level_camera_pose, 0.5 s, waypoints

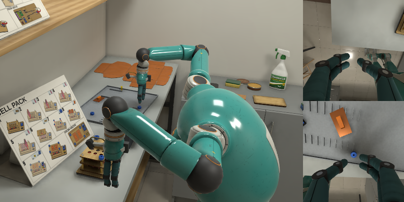R -13 794 1777, -2 100 0, 9 0 100, 27, tips 0 -23 146, 12 22 146, -12 21 147. L -76 687 934, 0 100 0, 14 0 99, 17, tips 0 18 145, 12 -17 146, -12 -17 147. Base. Camera 858, 2 41 91, 100 -6 0
R497698694498600500509500600027t500500500i500500500m500500500 L481672484500600500514500599017t500500500i500500500m500500500 B500500500

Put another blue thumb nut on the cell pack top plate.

R496704694498600500510500600018t500505499i500497500m500496500 Lm500501500
